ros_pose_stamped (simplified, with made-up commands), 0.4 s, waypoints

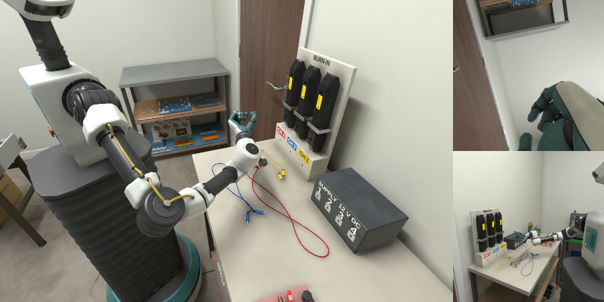R 474 -331 277, 83 23 51, -3 93 -38, 7, tips 17 31 106, 18 63 108, 6 43 75, -10 40 66, -21 39 60. Base. Camera -114 -837 660, 54 60 -59, 72 -69 -3
pose: {position: {x: 0.4744, y: -0.3308, z: 0.2773}, orientation: {x: -0.177, y: 0.461, z: -0.078, w: 0.866}}
gripper: {position: 0.0069}
thumb: {thumb_x: 0.0175, thumb_y: 0.0312, thumb_z: 0.1064}
index: {index_x: 0.0181, index_y: 0.0629, index_z: 0.1077}
middle: {middle_x: 0.0061, middle_y: 0.0433, middle_z: 0.0745}
ring: {ring_x: -0.0098, ring_y: 0.0402, ring_z: 0.0664}
little: {little_x: -0.0209, little_y: 0.0392, little_z: 0.0598}
base: {forward: 0.0000, left: 0.0000, turn_left: 0.000}

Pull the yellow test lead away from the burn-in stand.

pose: {position: {x: 0.4994, y: -0.3581, z: 0.2259}, orientation: {x: 0.004, y: 0.587, z: -0.070, w: 0.806}}
gripper: {position: 0.0066}
thumb: {thumb_x: 0.0176, thumb_y: 0.0312, thumb_z: 0.1059}
index: {index_x: 0.0181, index_y: 0.0630, index_z: 0.1077}
middle: {middle_x: 0.0061, middle_y: 0.0433, middle_z: 0.0746}
ring: {ring_x: -0.0099, ring_y: 0.0396, ring_z: 0.0661}
little: {little_x: -0.0215, little_y: 0.0392, little_z: 0.0601}
